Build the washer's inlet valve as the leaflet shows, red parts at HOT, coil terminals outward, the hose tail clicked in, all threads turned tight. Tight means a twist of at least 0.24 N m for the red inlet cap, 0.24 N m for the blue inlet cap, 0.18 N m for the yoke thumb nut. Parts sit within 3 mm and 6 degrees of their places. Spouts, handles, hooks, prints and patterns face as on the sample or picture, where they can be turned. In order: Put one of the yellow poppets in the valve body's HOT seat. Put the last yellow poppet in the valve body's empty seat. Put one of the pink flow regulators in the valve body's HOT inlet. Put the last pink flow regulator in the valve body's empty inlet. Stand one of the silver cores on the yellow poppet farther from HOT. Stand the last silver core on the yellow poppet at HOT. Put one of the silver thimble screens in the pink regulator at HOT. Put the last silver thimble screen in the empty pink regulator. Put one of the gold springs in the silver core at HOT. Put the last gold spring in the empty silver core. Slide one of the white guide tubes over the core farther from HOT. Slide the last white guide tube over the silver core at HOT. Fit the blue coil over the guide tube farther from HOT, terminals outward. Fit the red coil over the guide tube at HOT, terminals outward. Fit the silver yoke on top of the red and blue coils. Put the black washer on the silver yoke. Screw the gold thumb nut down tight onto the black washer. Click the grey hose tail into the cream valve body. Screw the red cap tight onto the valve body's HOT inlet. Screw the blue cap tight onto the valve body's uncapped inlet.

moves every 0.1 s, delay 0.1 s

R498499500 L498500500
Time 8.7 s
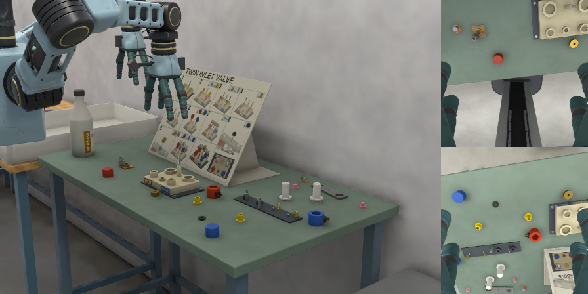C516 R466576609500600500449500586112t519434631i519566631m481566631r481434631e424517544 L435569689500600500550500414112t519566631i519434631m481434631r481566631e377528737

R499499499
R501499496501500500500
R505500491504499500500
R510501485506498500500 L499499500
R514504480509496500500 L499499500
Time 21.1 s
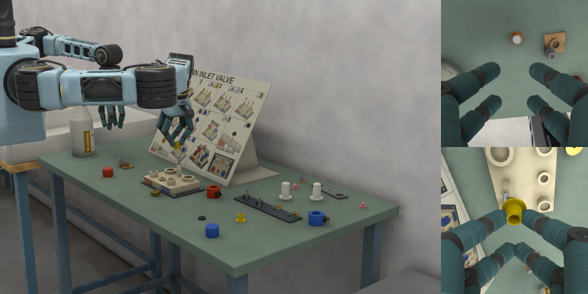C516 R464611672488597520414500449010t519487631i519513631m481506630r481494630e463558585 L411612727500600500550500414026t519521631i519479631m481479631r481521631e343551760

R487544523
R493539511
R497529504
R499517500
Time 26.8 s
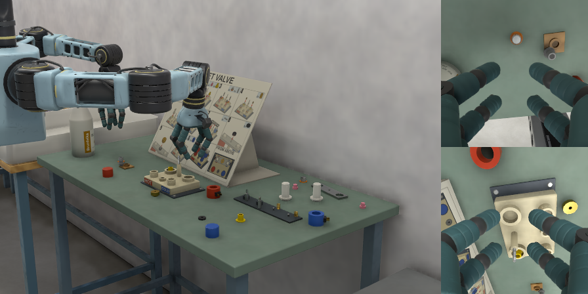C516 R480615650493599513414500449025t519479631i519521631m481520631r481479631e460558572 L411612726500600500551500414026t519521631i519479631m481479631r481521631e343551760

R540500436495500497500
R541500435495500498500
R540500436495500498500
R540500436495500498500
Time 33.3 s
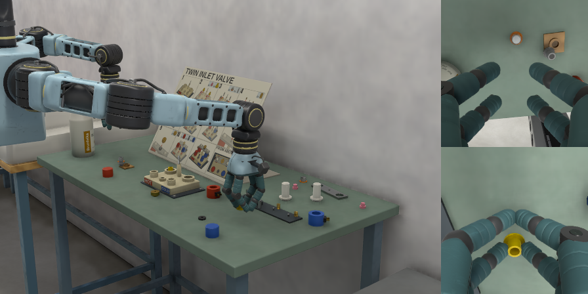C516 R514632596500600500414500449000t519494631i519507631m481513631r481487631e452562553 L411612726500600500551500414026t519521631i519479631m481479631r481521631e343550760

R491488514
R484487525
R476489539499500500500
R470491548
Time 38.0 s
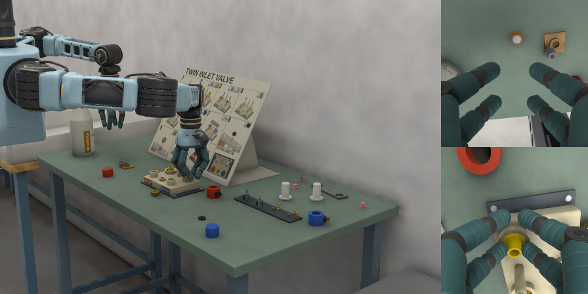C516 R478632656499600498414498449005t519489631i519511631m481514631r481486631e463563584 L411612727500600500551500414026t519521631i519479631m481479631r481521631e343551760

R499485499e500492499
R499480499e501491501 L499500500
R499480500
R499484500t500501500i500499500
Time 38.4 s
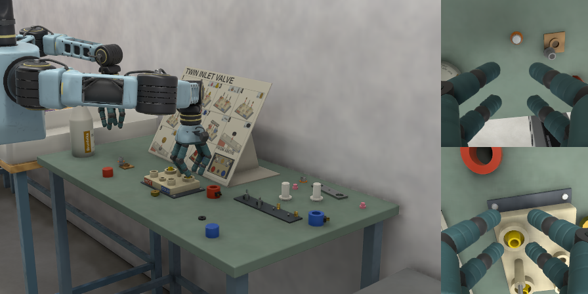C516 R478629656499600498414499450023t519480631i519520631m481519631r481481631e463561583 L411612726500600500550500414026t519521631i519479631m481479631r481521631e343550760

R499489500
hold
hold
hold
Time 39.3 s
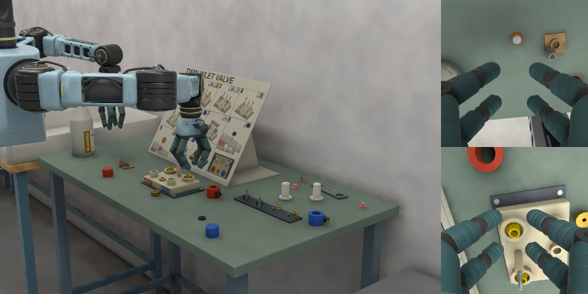C516 R479624656500600498414499450022t519481631i519519631m481519631r481481631e463560583 L412612727500600500550500414026t519521631i519479631m481479631r481521631e344551760

R504502497 B525468500
B531461500
B536455500
B539451500
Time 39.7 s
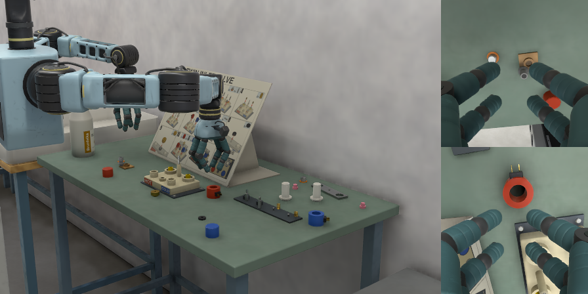C516 R495625650499600498414498450022t519481631i519519631m481519631r481481631e479560577 L428612720500600500551500414026t519521631i519479631m481479631r481521631e359551754

B540449501
B540449501
B539451500
B535456500
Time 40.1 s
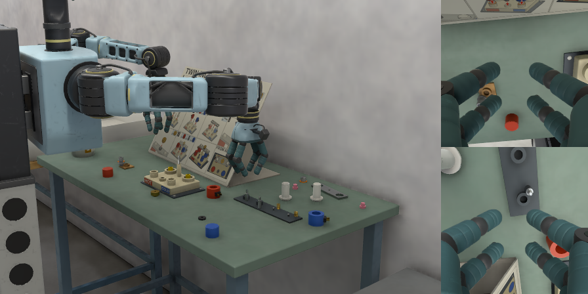C516 R520625640499600498414498449022t519481631i519519631m481519631r481481631e505560567 L453612710500600500551500414026t519521631i519479631m481479631r481521631e385551744

B531461500
B525468500
B519477500
B511486500
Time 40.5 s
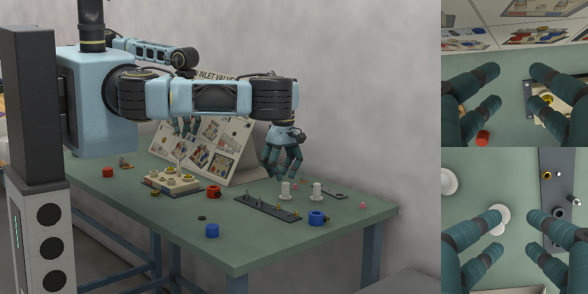C516 R541625632499600498414498449022t519481631i519519631m481519631r481481631e525559559 L474612702499600500551500414026t519521631i519479631m481479631r481521631e405551736

hold
hold
hold
hold
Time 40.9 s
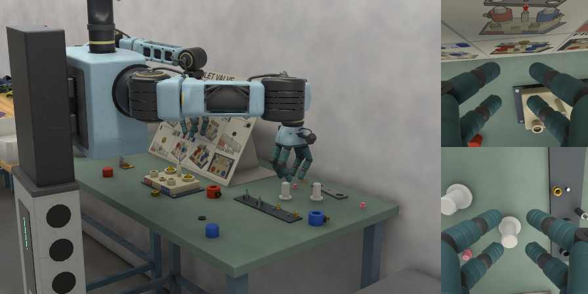C516 R545625630499600498414498449022t519481631i519519631m481519631r481481631e530559557 L478612700500600500551500414026t519521631i519479631m481479631r481521631e409551734

hold
hold
hold
hold
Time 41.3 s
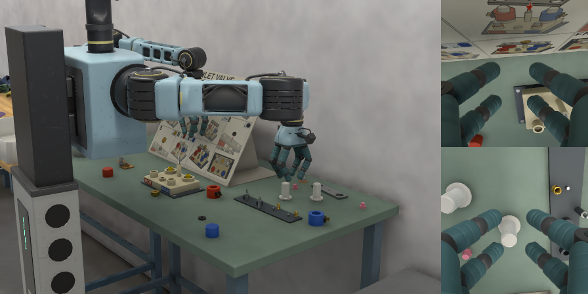C516 R545625631499600498414498449022t519481631i519519631m481519631r481481631e529560557 L478612701500600500551500414026t519521631i519479631m481479631r481521631e409551734

hold
hold
R500500505501497501500 L498497501
R501500511503494501500 L495494503
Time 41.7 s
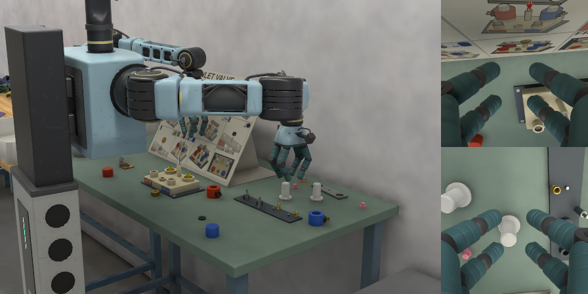C516 R545625631499600498414498449022t519481631i519519631m481519631r481481631e530560557 L478612701500600500551500414026t519521631i519479631m481479631r481521631e409551734

R502501524505488503500 L487492509
R504503537508482505500 L479492517
R506505552510475508500 L470494525
R508508561512470510500 L463496531
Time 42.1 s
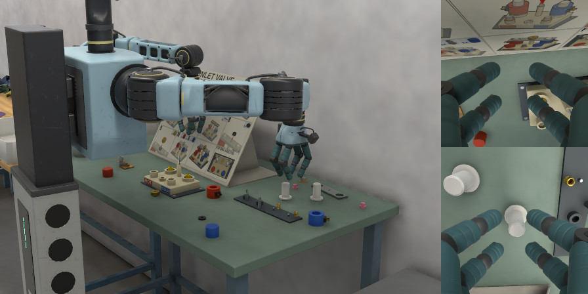C516 R546625637496600502420498440022t519481631i519519631m481519631r481481631e530561562 L475610703500600500551500414026t519521631i519479631m481479631r481521631e405551735

R508512560511470510500 L459498534
R506516553510474509500 L458500534
R503518537507481506500 L461502531
R501517521505489503500 L466504527
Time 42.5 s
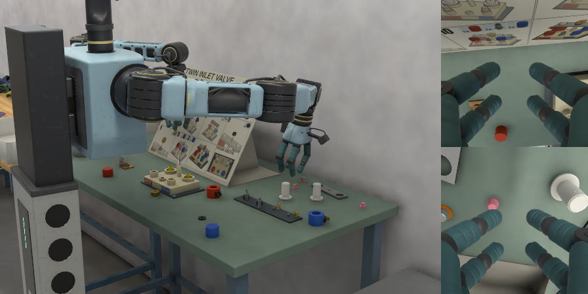C516 R549628655483598509442498418021t519481631i519519631m481519631r481481631e528566580 L463610714500600500551499414026t519521631i519479631m481479631r481521631e389555734

R501512509503494501500 L475505519
L484506511
hold
L496502502
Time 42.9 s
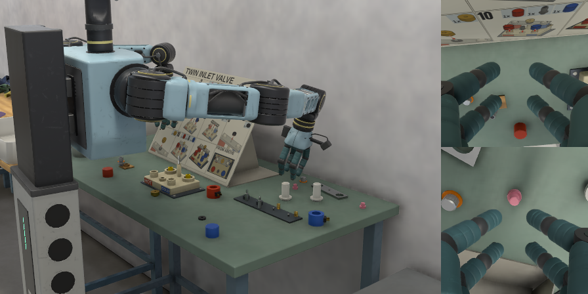C516 R549633661479597511451499413021t519481631i519519631m481519631r481481631e525569587 L454611721500600500551499414026t519521631i519479631m481479631r481521631e378558731

hold
L499500499
hold
hold
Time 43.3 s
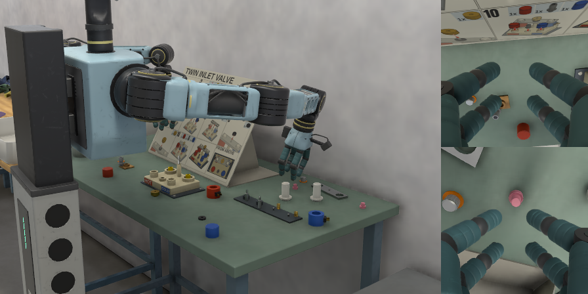C516 R549633661479597512451500413021t519481631i519519631m481519631r481481631e525569587 L453612722500600500551500414026t519521631i519479631m481479631r481521631e377558731

hold
hold
L500499498
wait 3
R498502498
R498506498
R498513497
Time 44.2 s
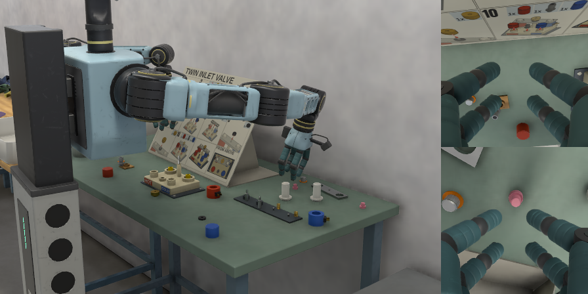C516 R549633661479597512451500413021t519481631i519519631m481519631r481481631e525569587 L454612722500600500551500414026t519521631i519479631m481479631r481521631e378558731

R499517497
R499517498
R499514499
R499508499
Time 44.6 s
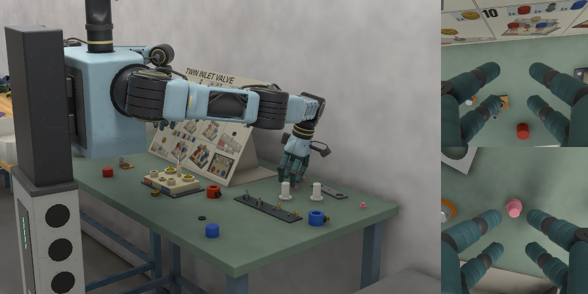C516 R549638661479597511451500413021t519481631i519519631m481519631r481481631e525571587 L454612722500600500551500414026t519521631i519479631m481479631r481521631e378558731

hold
hold
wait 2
Rt500504500i500496500m500496500r500504500
hold
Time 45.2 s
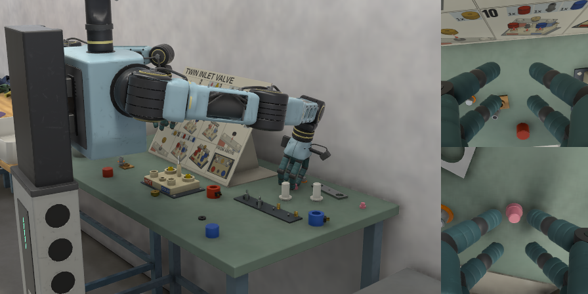C516 R549640661479597512451500413021t519481631i519519631m481519631r481481631e525572588 L454612722500600500551500414026t519521631i519479631m481479631r481521631e378558731

Rt500504500m500496500r500504500
Rt500504500i500496500m500496500r500504500
Rt500504500i500496500m500496500r500504500
Rt500504500m500496500r500504500
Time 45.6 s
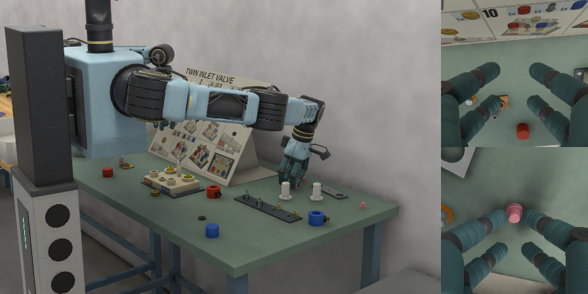C516 R549640661479597512451500413013t519486631i519515631m481515631r481485631e525572588 L454612722500600500551500414026t519521631i519479631m481479631r481521631e378558731

Rt500504500i500496500m500496500r500504500
Rt500499500i500501500m500496500r500504500
Rm500496500r500504500
Rm500495500r500504500
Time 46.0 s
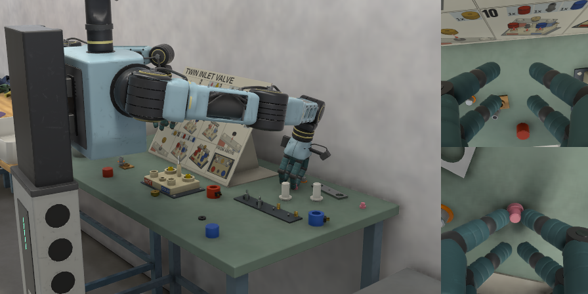C516 R549640661479597512451500413009t519488631i519513631m481510631r481490631e525572588 L454612722500600500551500414026t519521631i519479631m481479631r481521631e378558731

Rr500504500
Rm500498500r500502500
Rt500504499i500494498m500496498r500504498
Rt500504500i500496500m500497500r500503500
